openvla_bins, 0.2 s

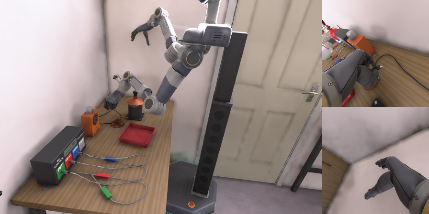R -143 -459 1262, -16 67 72, -95 -30 7, 96, tips 15 -12 123, 21 106 124, 4 106 125, -13 107 122, -28 104 102. L -319 15 1149, -22 81 54, 62 -31 72, 1, tips 18 -35 106, 18 -56 108, 7 -44 63, -10 -42 56, -22 -41 51. Base. Camera 629, 7 -89 -45

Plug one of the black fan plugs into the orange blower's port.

128 128 128 128 128 128 255 128 128 128 128 128 128 128 128 128 128 128 128 128 128 128 135 148 103 131 104 116 0 128 128 128 129 128 127 128 128 128 128 128 128 128 128 128 128 128 128
